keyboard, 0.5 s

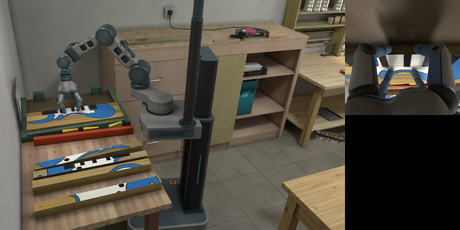R -527 885 1590, 12 96 -25, 91 -20 -36, 80, tips 0 -50 158, 51 0 158, 0 49 157, -49 0 157. Base. Camera 1770, 3 49 87, 100 -6 0

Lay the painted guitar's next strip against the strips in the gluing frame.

> a4 r11 w7 i4 j2 z3 thumb 0 -2 0 index 0 0 -1 middle 0 1 0 ring -2 0 0
